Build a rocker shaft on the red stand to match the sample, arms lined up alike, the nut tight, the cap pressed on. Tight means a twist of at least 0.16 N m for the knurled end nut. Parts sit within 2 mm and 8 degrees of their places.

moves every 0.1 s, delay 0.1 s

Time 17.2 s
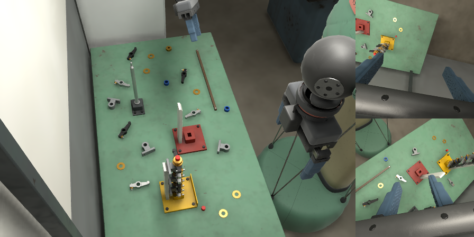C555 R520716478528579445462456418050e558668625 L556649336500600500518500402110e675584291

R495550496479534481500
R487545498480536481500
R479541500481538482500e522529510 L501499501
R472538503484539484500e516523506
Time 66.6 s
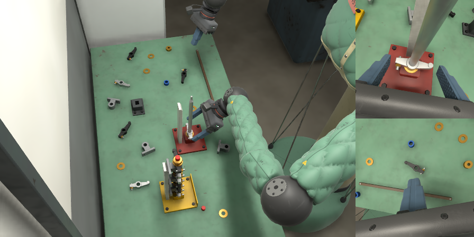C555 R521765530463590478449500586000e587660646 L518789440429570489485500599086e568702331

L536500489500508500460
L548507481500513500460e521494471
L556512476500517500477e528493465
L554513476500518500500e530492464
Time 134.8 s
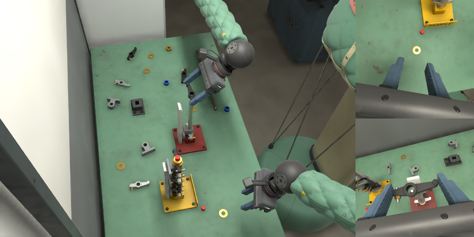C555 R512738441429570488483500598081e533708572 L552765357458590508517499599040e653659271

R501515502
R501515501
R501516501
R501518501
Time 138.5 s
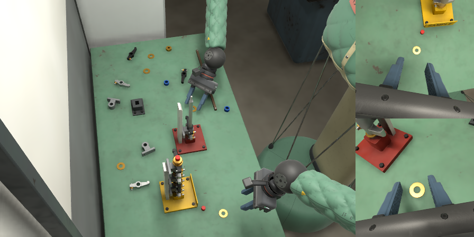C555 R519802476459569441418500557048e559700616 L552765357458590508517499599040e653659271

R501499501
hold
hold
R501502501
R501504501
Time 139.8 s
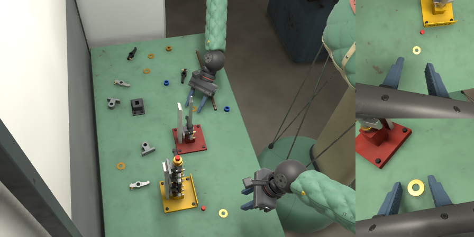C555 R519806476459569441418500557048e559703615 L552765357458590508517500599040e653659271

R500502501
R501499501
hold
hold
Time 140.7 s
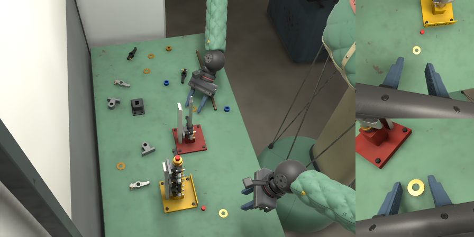C555 R519806476459569441418500557048e559702615 L552765357458590508517500599040e653659271

hold
R501499500
hold
R501499501500500500492
R501495501
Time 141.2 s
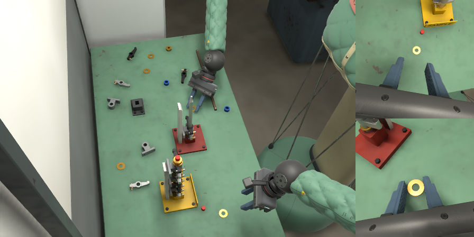C555 R519806476459569441418500557031e559702615 L552765357458590508517500599040e653659271

R501488501
R501478500
R501467500
R502457498
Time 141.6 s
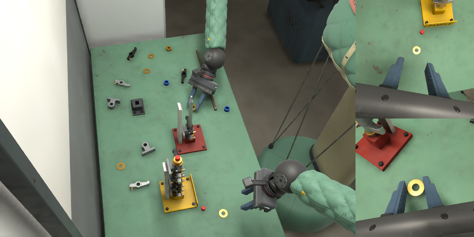C555 R519800476459569441418500557031e558697617 L552765357458590508517500599040e653659271

R502447496500501500500
R502442492500504500500
R502440488500506500500
R502438484500508500500
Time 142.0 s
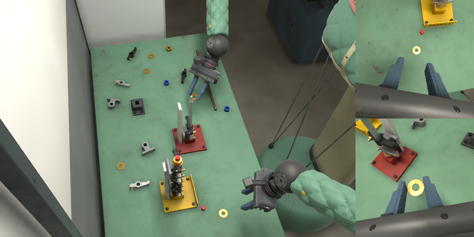C555 R520778473457569443420500560031e556686619 L552765357458590508517500599040e653659271

R502440481500510500500
R500442477500511500500
R498444472500511500500
R496448468500511500500
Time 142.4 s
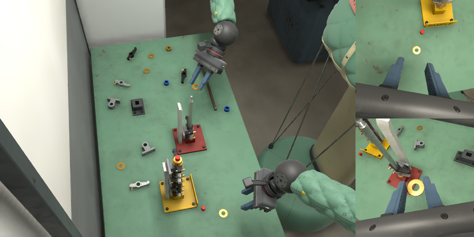C555 R520754464449570449429500571031e548680612 L552765357458590508517500599040e653659271

R495451462500512500500
R492460459500512501500
R491471459500511501500
R491483464500509500500e472500450
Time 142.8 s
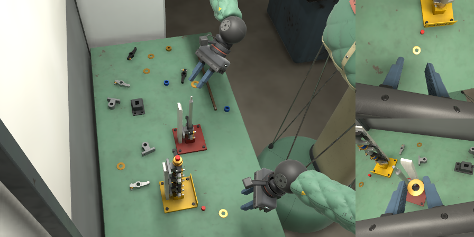C555 R516736448441570458442500581031e533678592 L552765357458590508517499599040e653659271

R494493475500507500500e481502462
R496500487e490503477
R499503496499502501500
R500502499
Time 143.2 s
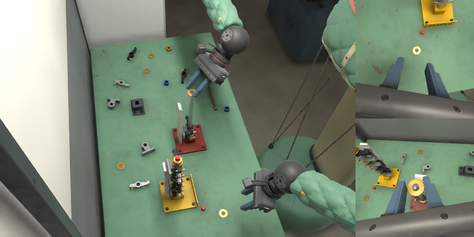C555 R513734439438570464449500586031e528679582 L552765357458590508517499599040e653658271

hold
hold
hold
R501504501
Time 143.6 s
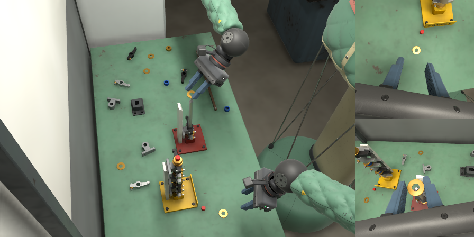C555 R513735438438569464450500586031e528679581 L552765357458590508517500599040e653658271

R501510501
R501514502
R501514502
R501514502
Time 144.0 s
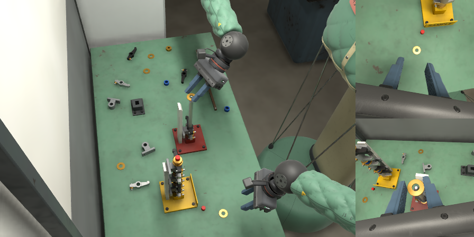C555 R513738438438569464450500586031e528682581 L552765357458590508517499599040e653658271

R502515501
R502516501
R501518501
R500521501
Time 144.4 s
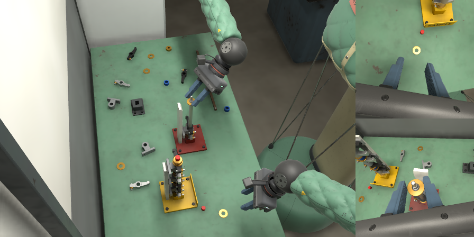C555 R514745438438569464450500586031e529686581 L552765357458590508517500599040e653658271

R501525501
R502532501
R501536501500500500500
R501541501
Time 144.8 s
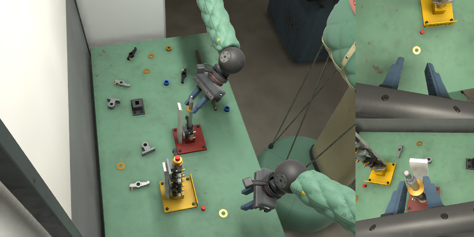C555 R513758438438569464450500586031e531694580 L552765357458590508517500599040e653658271

R501540501
R501534502
R501528502
R501519501
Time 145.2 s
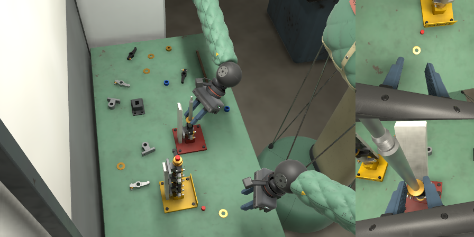C555 R513774438438569464450500586031e534703579 L552765357458590508517500599040e653658271

R501514501
R501508501
R501505501500500500513
hold
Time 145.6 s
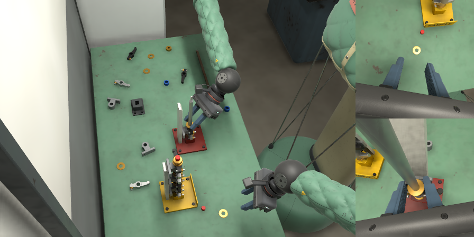C555 R513780438438569464450500586031e534705578 L552765357458590508517500599040e653658271

Re497497496
hold
hold
hold
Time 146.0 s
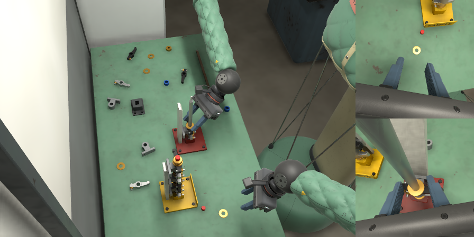C555 R513780438438569464450500586044e534705578 L552765357458590508517500599040e653658271

R507491505
R514485510
R519488514500499500500
R522498517500498500500
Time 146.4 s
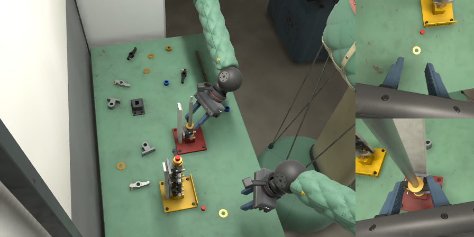C555 R516778440438569464450500586044e535704580 L552765357458590508517499599040e653658271

R532510527500496500500
R540520537500495500495
R545526542500494500500
R545526543499494500500
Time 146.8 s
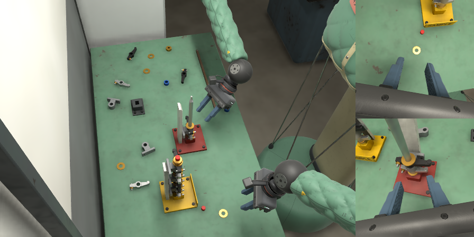C555 R531782452440570460445500583039e544706594 L552765357458590508517499599040e653658271

R545527543499494500500e529505537
R542526540500494500500
R535525534500495500500
R525521526500496500500
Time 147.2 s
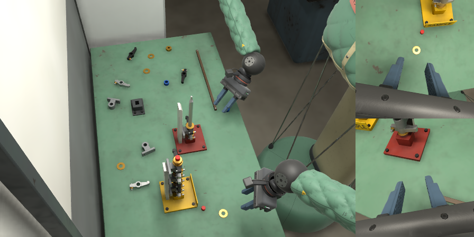C555 R549794469444569455438500578039e557709609 L552765357458590508517500599040e653658271

R515514515
R508509508
hold
hold
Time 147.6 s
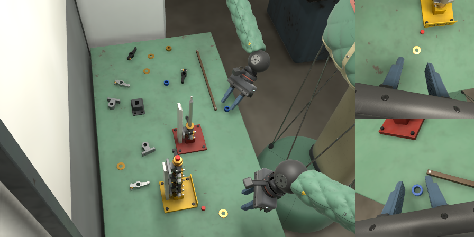C555 R554799474445569454436500576039e560710612 L552765357458590508517500599040e653658271

hold
hold
R501503501
R501507500
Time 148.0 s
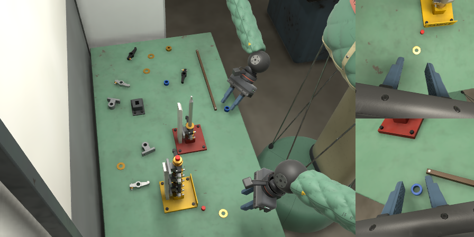C555 R554799474445569454436500577039e560710612 L552765357458590508517500599040e653658271

R501510500
R501511501500499500500
R501509501
R500505501500500500476
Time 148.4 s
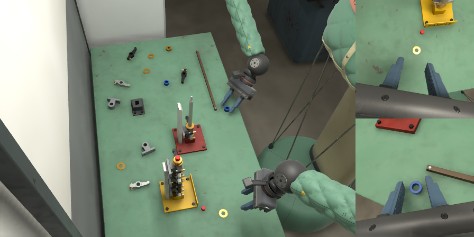C555 R554804474445570453435500576039e561712611 L552765357458590508517500599040e653658271

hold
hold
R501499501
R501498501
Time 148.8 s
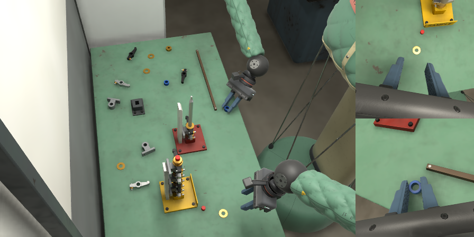C555 R554805474445570454435500576022e561713611 L552765357458590508517500599040e653658271

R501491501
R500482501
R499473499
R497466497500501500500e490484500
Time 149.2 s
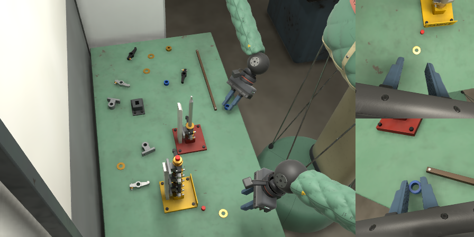C555 R554800474445570454435500576022e561711611 L552765357458590508517500599040e653658271

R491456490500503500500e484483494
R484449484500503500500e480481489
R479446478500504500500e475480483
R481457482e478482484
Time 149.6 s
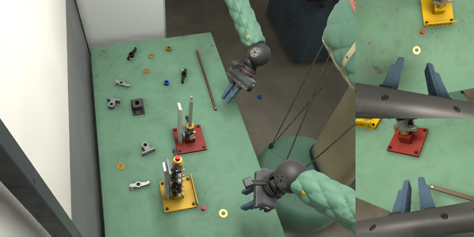C555 R549782469444570456438500578015e556704610 L552765357458590508517500599040e653659271

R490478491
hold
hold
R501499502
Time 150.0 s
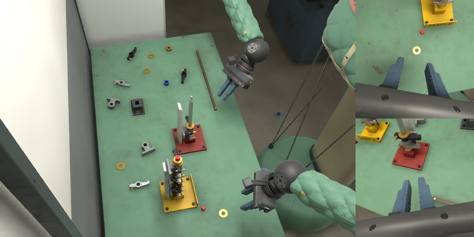C555 R545774465443570457440500580015e550700607 L552765357458590508517499599040e653659271

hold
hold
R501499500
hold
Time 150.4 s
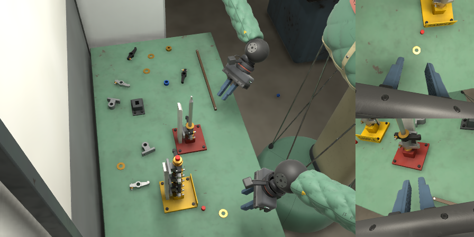C555 R545774465443570457440500580015e550700607 L552765357458590508517499599040e653659271

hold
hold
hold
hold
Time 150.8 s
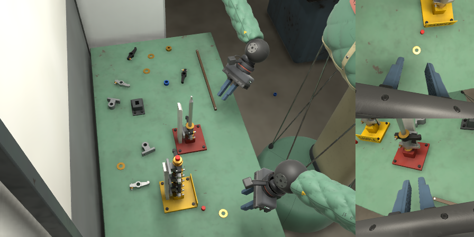C555 R545774465443570457440500580015e550700607 L552765357458590508517500599040e653659271

R504502507500500500485 L501498501
R508507515 L501496501e499503500
R514514527 L501493501e502506500
R519520537 L501491501
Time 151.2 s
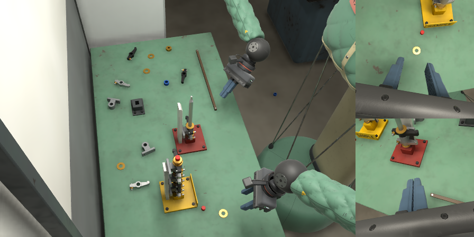C555 R547776469443570457439500580000e552700609 L552765357458590508517499599040e654659271

R524527546500503500500 L501488501
R527531551500506500540 L500486500
R528532551499509500540 L501484499
R528532551500512500540e534507524 L500482499
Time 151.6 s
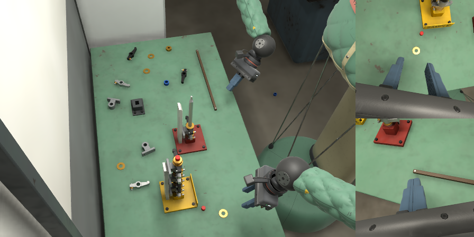C555 R559790490440570461446500584021e571702626 L552759357458590507517500599040e657659271

R529532550500514500522e530507519 L500480499
R529532550500515500500 L500479499
R529532550500515500500 L500478498
R530532550500515500500 L500477498
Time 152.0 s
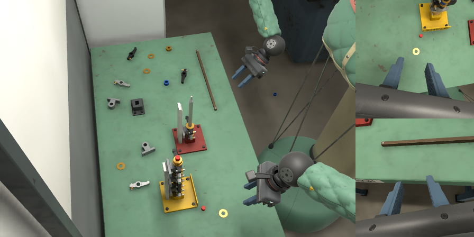C555 R569801508434570472462501592043e581705632 L552752356458590508517500599040e660658271

R531533551500516500500 L500475499
R531533549500517501500e519510506 L500473499
R531532548500517501500e516511503 L500473499
R531531548501517500500 L500474498
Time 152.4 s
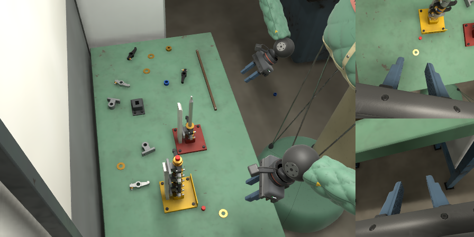C555 R583817531428569490487501599043e594709637 L552741355458590508517500599040e665655270

R533533550501518499500 L500473498
R533533549500518500500 L500472498
R532532547500518500500 L500473499
R533532547500519500500e513514498 L500473499
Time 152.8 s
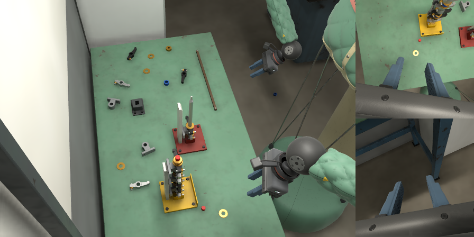C555 R597831551429570509512501599043e603714638 L552730354458590508517500599040e669654270

R533532546500519500500e512515497 L501474498
R534533547501519500500e513515497 L500473498
R534533547501519499500e515515497 L500475498
R534532546500519499500e515513497 L500476499
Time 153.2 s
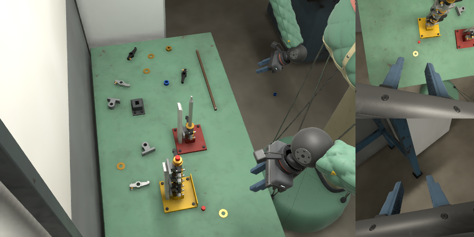C555 R611845570433569527538500592043e608720637 L551719353458590508517500599040e671653270

R536533546500520500500e515514497 L500477499
R536532546500520500500e515515496 L500477499
R536533545500520500500 L501480498
R536533545500519499500 L501481498
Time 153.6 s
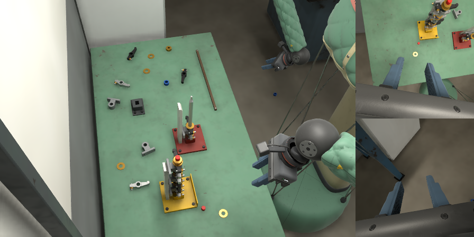C555 R624857587442569542560501580043e613725636 L551712353458590508517500599040e672652270

R537533544500519499500 L501483499
R537532544500519499500 L501485500
R537532544500519500500 L500487500
R537532543500519500500e514514493 L500490500
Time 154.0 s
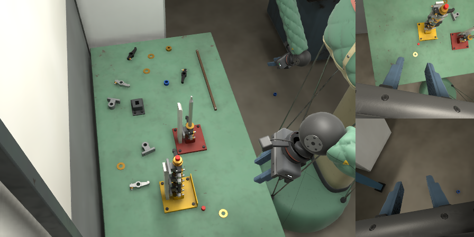C555 R639871605456570556579501561043e621730634 L551705352458590508517500599040e673651270

R539533542500519499500 L500493500
R538534542500519499500 L501495500
R538533541500519499500 L501497500
R540534541500519499500
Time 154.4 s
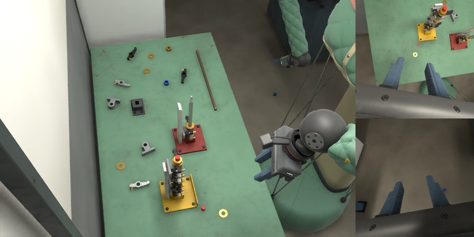C555 R655885623472569566593501538043e628736631 L551703352458590508517500599040e673651270

R539533538500518499500
R538533536500518500500e517518487
R534530532499517500500e515518487
R526525525499515500500
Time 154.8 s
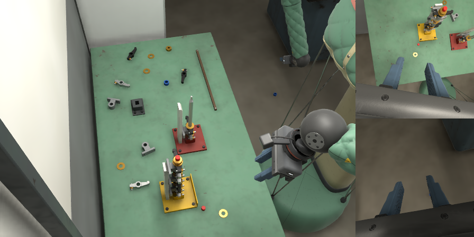C555 R671899639490569572599501513043e637744626 L551703352458590508517500599040e673651270

R517517515499510499500
R508510506500505499500
R503503501
hold
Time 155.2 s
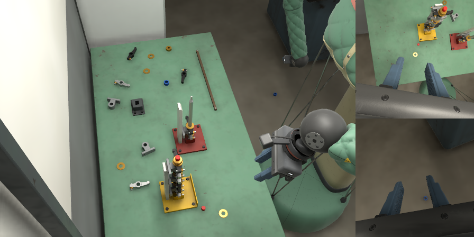C555 R677906644500569572600500500043e641749622 L551703352458590507517500599040e673651270

R500499501
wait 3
R500500500 L502498500
hold
hold
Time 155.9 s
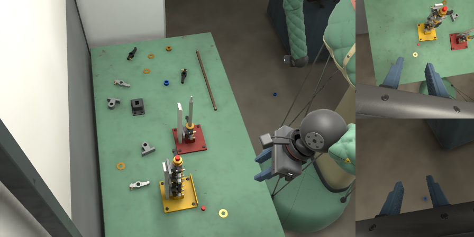C555 R677906644500569572600500501043e641749622 L551703352458590507517500599040e674651270

R501500500 L501499500
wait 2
R500500500
R500503500e499503500 L502502501e498501500
R500508500e499508500 L502507501e498506500
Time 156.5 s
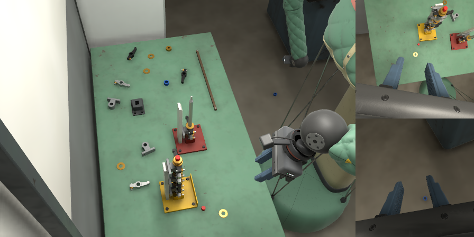C555 R677906644500569572600500501043e641749622 L551703351458590507517500599040e674651270

R501512500e499512501 L501511500e498512500
R501516500e499516501 L501515500e498516500
R500519500e499519501 L501519500e498519500
R500523500e500523499 L501523501e498522500
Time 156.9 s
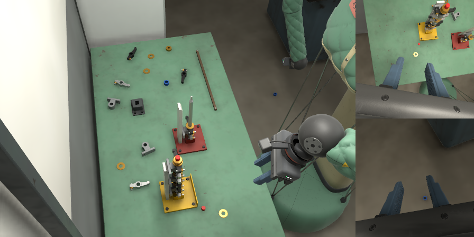C555 R678912644500569572600500501043e641756622 L551709351458590507517500599040e674657270

R500527500e501526497 L501525501e498523500
R501527500e501526497 L501525501e498523500
R500526500e500525498 L501525500e498523500
R500522500e499522500 L501521500e498522500
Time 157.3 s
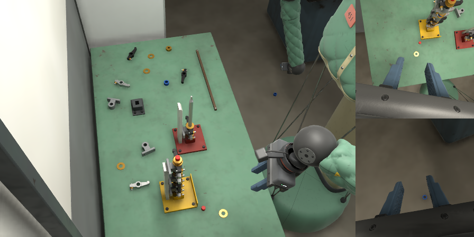C555 R677922644500569572600500501043e641765621 L551719352458590508517500599040e674665270

R500521500e499521500 L501520500e498522500
R501521500e500521500 L501520501e498521500
R501521500e500521501 L501520501e498521500
R501521500e500521501 L501520501e498521500
